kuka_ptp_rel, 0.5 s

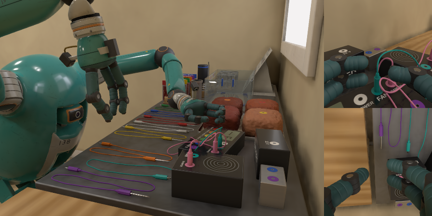R joints 142 91 -84 94 109 -98 -56, 527 -332 205, 21 7 -98, -5 100 6, 22, tips 0 -20 146, 12 19 147, -12 19 147. L joints 127 53 -107 98 -39 -31 -127, 684 -60 121, 68 -73 -3, -73 -68 -3, 22, tips 0 20 130, 12 -19 131, -12 -19 131. Torso joints 351. Base. Camera 803 -780 346, -34 90 -26, 94 35 -1

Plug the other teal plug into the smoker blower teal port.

R: PTP_REL {A1 0.04, A2 0.02, A3 0.02, A4 0.07, A5 0.01, A6 -0.03, A7 0.06}
R: GRIP(30.1)
R: SET_thumb({thumb_x 0.0, thumb_y -9.1, thumb_z 2.5})
R: SET_index({index_x 0.0, index_y 9.8, index_z 2.1})
R: SET_middle({middle_x 0.0, middle_y 9.8, middle_z 2.1})
L: PTP_REL {A1 0.58, A2 0.93, A3 -0.14, A4 1.14, A5 0.53, A6 0.00, A7 -0.40}
L: GRIP(22.1)
